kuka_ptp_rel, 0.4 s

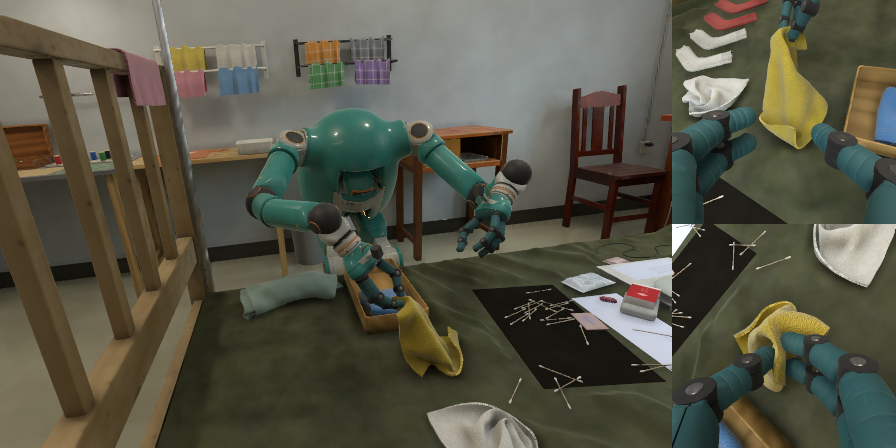R joints 98 47 -41 63 83 -61 87, 765 -103 169, 35 55 -76, 54 -78 -32, 2, tips 0 -14 146, 12 5 148, -12 6 147. L joints 81 39 -4 84 72 -80 35, 704 110 236, 34 -71 -62, -94 -24 -24, 42, tips 0 30 146, 12 -29 147, -12 -29 146. Torso joints 171. Base. Camera 1448 -365 597, -93 19 -32, 22 97 -6

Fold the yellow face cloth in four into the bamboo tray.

R: PTP_REL {A1 -0.15, A2 4.58, A3 3.94, A4 4.66, A5 5.26, A6 -5.93, A7 2.57}
R: GRIP(0.0)
L: GRIP(41.6)
